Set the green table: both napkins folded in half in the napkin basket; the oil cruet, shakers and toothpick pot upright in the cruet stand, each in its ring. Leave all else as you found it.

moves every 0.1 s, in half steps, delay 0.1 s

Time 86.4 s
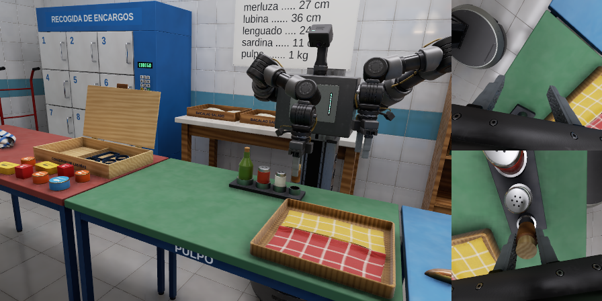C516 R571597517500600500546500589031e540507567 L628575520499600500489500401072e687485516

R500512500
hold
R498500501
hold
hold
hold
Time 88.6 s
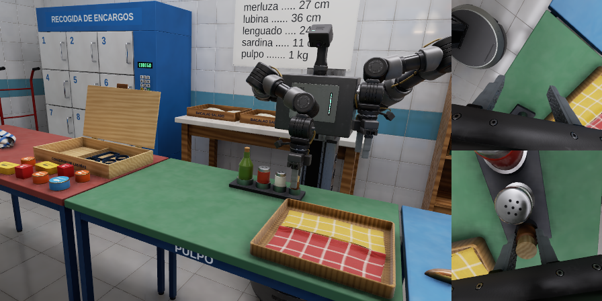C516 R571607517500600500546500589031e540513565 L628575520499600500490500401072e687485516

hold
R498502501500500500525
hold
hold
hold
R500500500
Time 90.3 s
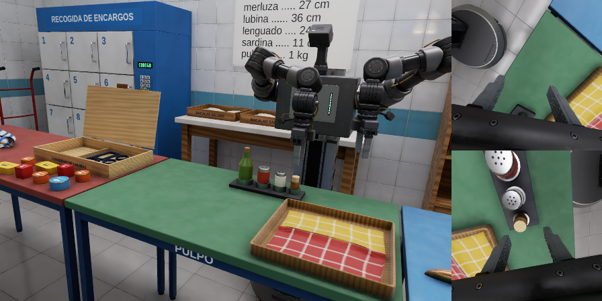C516 R574580523500600500546500589056e538494571 L628575520499600500490500401072e687485516

R513436530
R509460521
R503482510
hold
hold
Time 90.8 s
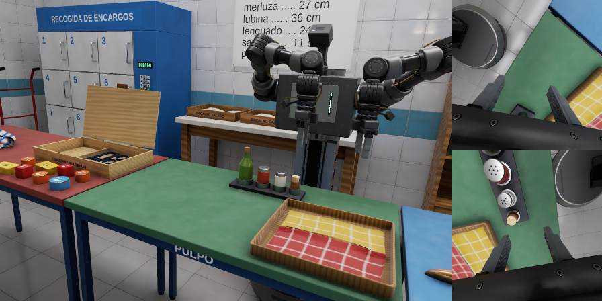C516 R576570527500600500546500589056e538486575 L628575520499600500490500401072e687485516

hold
hold
hold
R500500500
hold
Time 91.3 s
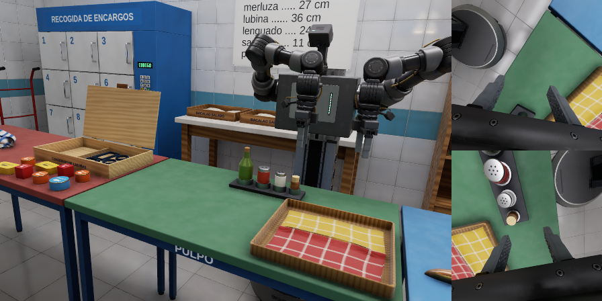C516 R576570527500600500546500589056e538486575 L628575520499600500490500401072e687485516

hold
hold
hold
hold
hold
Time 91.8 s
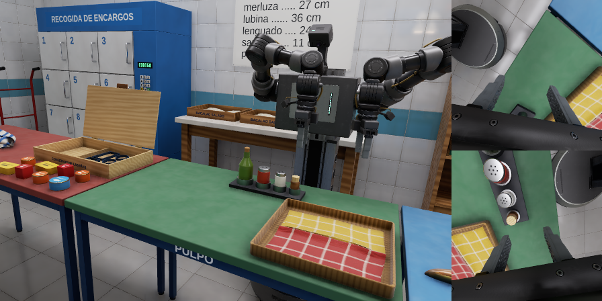C516 R576570527500600500546500589056e538486575 L628575520499600500490500401072e687485516

done
